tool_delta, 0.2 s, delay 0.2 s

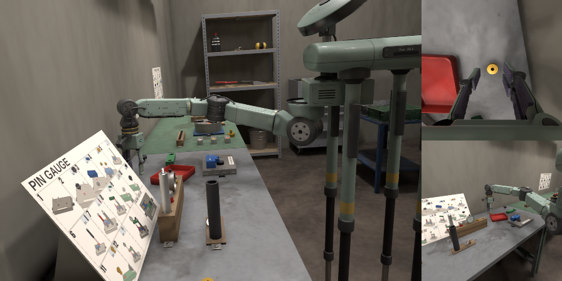R -325 401 1187, -1 100 0, -94 -1 33, 46. Base. Camera 446, -2 25 97, 100 7 0

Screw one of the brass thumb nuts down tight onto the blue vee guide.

R499502524501501500500 B500500500
